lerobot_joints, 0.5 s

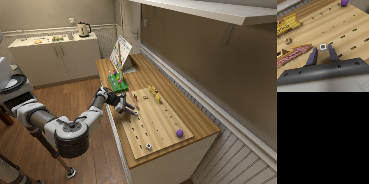R joints 58 95 -106 132 33 -83 -75, 745 -21 880, 72 -26 -64, -34 -94 0, 35. Torso joints 621. Base. Camera 561 -578 1498, 29 73 -62, 93 -37 1
{"j1.pos": 58.2, "j2.pos": 95.4, "j3.pos": -106.3, "j4.pos": 132.5, "j5.pos": 32.7, "j6.pos": -83.0, "j7.pos": -75.2, "grip.pos": 32, "t1.pos": 621.0, "forward.pos": 0.0, "left.pos": 0.0, "turn_left.pos": 0.0}

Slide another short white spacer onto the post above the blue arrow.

{"j1.pos": 58.0, "j2.pos": 93.6, "j3.pos": -109.6, "j4.pos": 128.5, "j5.pos": 29.1, "j6.pos": -78.4, "j7.pos": -76.6, "grip.pos": 32, "t1.pos": 621.0, "forward.pos": 0.0, "left.pos": 0.0, "turn_left.pos": 0.0}
